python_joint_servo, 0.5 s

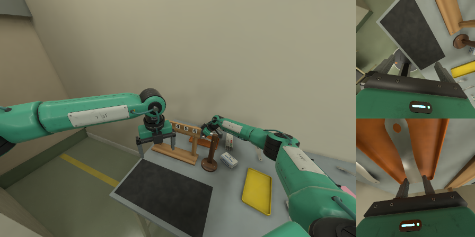R joints 66 47 -79 53 -69 50 -54, 782 -427 39, 41 42 -81, -71 70 1, 37. L joints 103 9 -91 98 -78 89 -92, 496 -76 299, 0 0 -100, 0 -100 0, 110. Torso joints 704. Base. Camera 141 -33 676, 79 -28 -55, -34 -94 0
right.servo_j([1.154, 0.818, -1.379, 0.922, -1.209, 0.867, -0.945])
right.gripper.move(0.037)
left.servo_j([1.789, 0.163, -1.591, 1.706, -1.358, 1.557, -1.602])
left.gripper.move(0.110)
torso.move(0.704)
base.move(0.000, 0.000, 0.000)

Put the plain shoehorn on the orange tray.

right.servo_j([1.143, 0.810, -1.374, 0.906, -1.204, 0.864, -0.961])
right.gripper.move(0.022)
